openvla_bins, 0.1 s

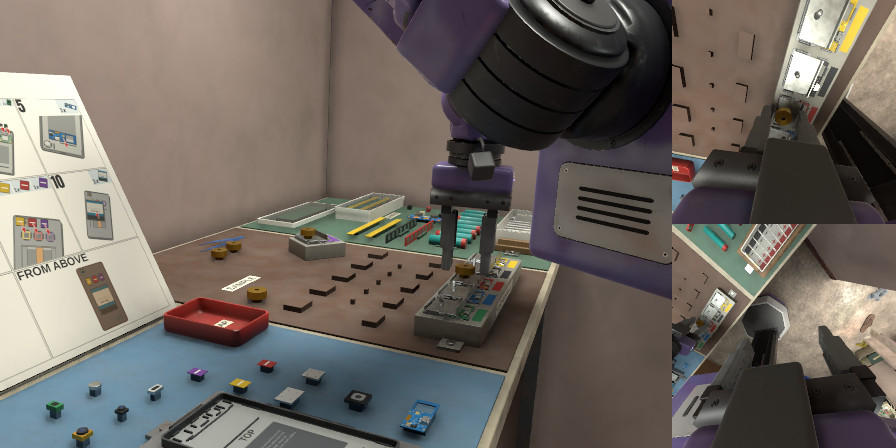R 439 -235 896, -4 98 21, 86 -8 50, 94. L 166 47 764, -3 98 21, 95 10 -30, 36. Base. Camera 252, 3 -98 -21

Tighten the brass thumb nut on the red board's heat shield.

128 128 128 128 128 128 255 128 128 128 129 85 118 98 128 128 128
